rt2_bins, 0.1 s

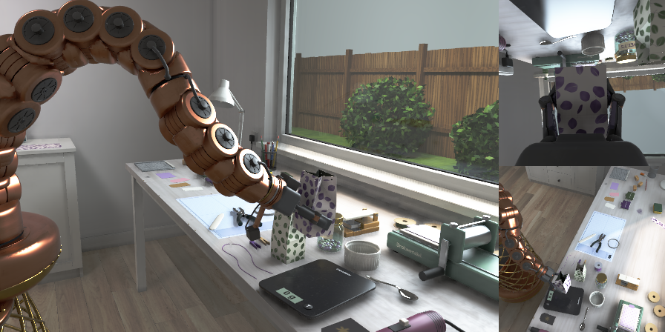R 694 -256 168, 85 -2 -52, 4 100 4, 61. Camera 174 -923 463, 46 86 -22, 89 -46 2

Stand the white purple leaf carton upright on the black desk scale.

0 128 125 113 128 128 129 104
